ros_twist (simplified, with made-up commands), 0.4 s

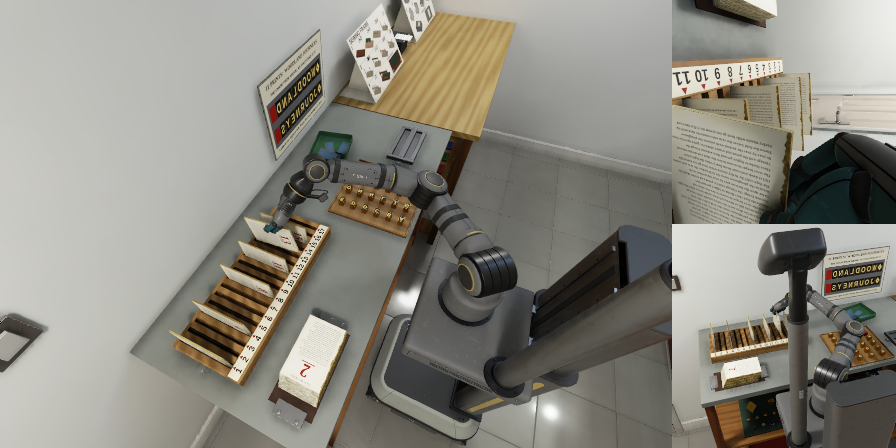R 620 65 167, 62 9 -78, -13 99 2, 1, tips 12 32 104, 18 46 104, 4 45 105. Base. Camera 206 451 887, 28 -52 -81, -90 -43 -4

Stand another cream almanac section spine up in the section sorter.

twist: {linear: {x: 0.015, y: -0.001, z: -0.044}, angular: {x: 0.00, y: 0.00, z: 0.00}}
gripper: {position: 0.000}
thumb: {thumb_x: 0.000, thumb_y: 0.000, thumb_z: 0.000}
index: {index_x: 0.000, index_y: 0.000, index_z: 0.000}
middle: {middle_x: 0.000, middle_y: 0.000, middle_z: 0.000}
cmd_vel: {linear: {x: 0.000, y: 0.000}, angular: {z: 0.000}}
